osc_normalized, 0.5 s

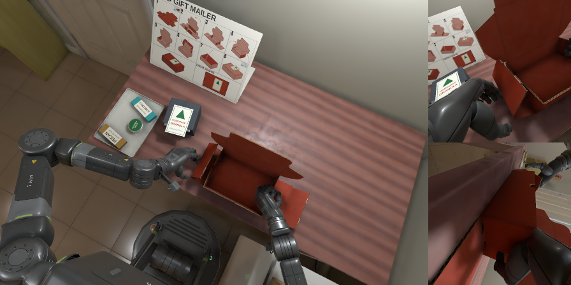R 472 -246 929, 89 -7 -44, 8 100 0, 0, tips 15 37 106, 19 50 108, 7 45 63, -10 43 56, -22 41 51. L 402 51 939, 0 -34 -94, -99 11 -5, 55, tips 15 -11 124, 20 -80 125, 4 -82 126, -12 -83 121, -28 -85 109. Base. Camera 273 -99 1870, 26 12 -96, 44 -90 1

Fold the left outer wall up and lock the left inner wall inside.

[0.000, -0.003, -0.001, 0.000, 0.000, 0.000, 0.99, 0.000, 0.000, 0.000, 0.000, 0.000, 0.000, 0.000, 0.000, 0.000, 0.000, 0.000, 0.000, 0.000, 0.000, 0.000, 0.108, -0.249, 0.119, 0.248, -0.162, 0.052, -0.18, 0.000, 0.000, 0.000, 0.006, -0.006, 0.001, 0.000, 0.000, 0.000, 0.000, 0.000, 0.000, 0.000, 0.000, 0.000, 0.000, 0.000, 0.000]
